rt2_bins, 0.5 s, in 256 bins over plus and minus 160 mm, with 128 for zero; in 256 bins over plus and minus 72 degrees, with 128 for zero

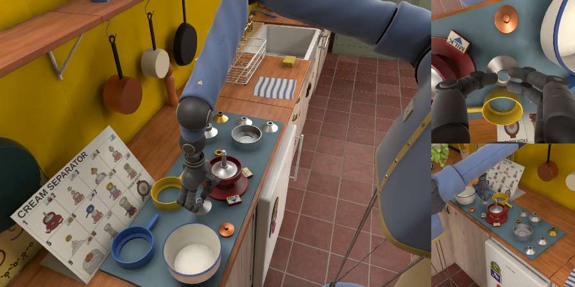R 683 72 1002, 0 -1 -100, 34 94 0, 16, tips 0 -21 159, 15 17 160, -15 18 160. Base. Camera 382 686 1819, 27 -72 -64, -95 -31 -5

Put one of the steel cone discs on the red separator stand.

0 115 73 196 128 128 128 253 128 130 127 128 127 127 128 126 128 128 128 128
